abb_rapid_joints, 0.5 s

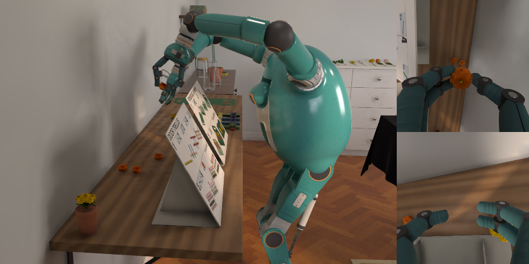R joints 113 60 -99 104 -99 58 -1, 564 -138 172, 44 8 -90, -23 -95 -20, 39, tips 0 -29 130, 12 27 130, -12 27 131. L joints 124 83 -94 98 -85 77 37, 556 329 334, 45 8 -89, 89 -8 44, 22, tips 0 19 145, 12 -20 147, -12 -19 146. Torso joints 469. Base. Camera 539 1821 582, -7 -96 -27, -100 7 1
T_ROB_R: MoveAbsJ [113.0,60.4,-98.7,104.5,-99.0,57.7,-1.0], vmax, fine, tool0;
T_ROB_R: g_MoveTo 39.1;
T_ROB_R: Set_thumb [0.0,-28.8,129.6];
T_ROB_R: Set_index [11.5,27.4,130.3];
T_ROB_R: Set_middle [-11.5,27.3,130.8];
T_ROB_L: MoveAbsJ [123.8,83.1,-93.7,98.0,-85.4,77.1,37.1], vmax, fine, tool0;
T_ROB_L: g_MoveTo 21.7;
T_ROB_L: Set_thumb [0.0,19.4,145.0];
T_ROB_L: Set_index [11.5,-19.7,146.5];
T_ROB_L: Set_middle [-11.5,-19.1,146.2];
Set_torso [468.6];
Set_base [0.0,0.0,0.0];

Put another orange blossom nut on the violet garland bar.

T_ROB_R: MoveAbsJ [113.0,60.6,-98.8,104.6,-99.0,57.6,-1.0], vmax, fine, tool0;
T_ROB_R: g_MoveTo 38.6;
T_ROB_R: Set_index [11.5,27.5,130.2];
T_ROB_R: Set_middle [-11.5,27.6,130.9];
T_ROB_L: MoveAbsJ [123.9,82.9,-93.7,98.0,-85.4,77.2,37.2], vmax, fine, tool0;
T_ROB_L: g_MoveTo 6.6;
T_ROB_L: Set_thumb [0.0,11.3,142.1];
T_ROB_L: Set_index [11.5,-12.0,144.3];
T_ROB_L: Set_middle [-11.5,-11.6,144.0];
Set_base [6.5,50.8,15.2];
